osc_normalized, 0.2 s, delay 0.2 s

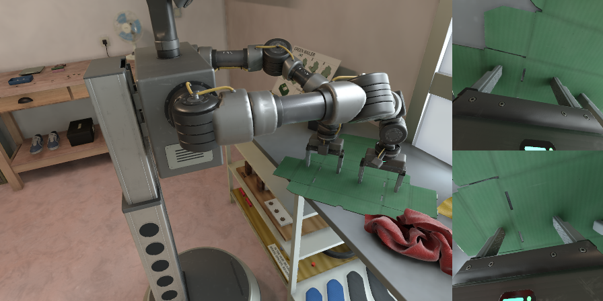R 650 -204 15, 0 0 -100, -69 72 0, 100. L 538 -49 15, 0 0 -100, 69 -73 0, 101. Base. Camera -10 -798 654, 20 83 -53, 96 -28 -7

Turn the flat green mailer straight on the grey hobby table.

[0.009, 0.022, 0.000, 0.002, -0.001, -0.107, -0.82, 0.082, 0.067, 0.001, 0.002, 0.000, -0.115, -0.84, 0.000, 0.000, 0.000]
